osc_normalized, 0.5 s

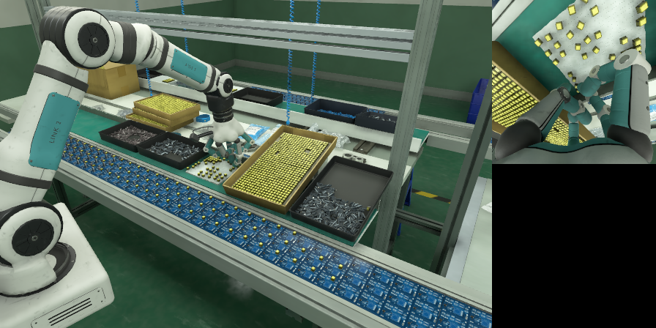R 638 137 37, 12 -3 -99, 93 35 10, 30, tips 0 28 100, 26 -9 109, 8 11 147, -16 21 108, -13 -4 146. Base. Camera 77 -656 565, 54 69 -49, 78 -62 -2

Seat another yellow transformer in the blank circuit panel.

[0.000, 0.001, -0.032, -0.001, 0.002, -0.028, 0.63, 0.000, -0.001, 0.009, 0.000, 0.000, 0.000, 0.000, 0.000, 0.000, 0.000, 0.000, 0.000, 0.000, 0.000, 0.000, 0.000, 0.000, 0.000]
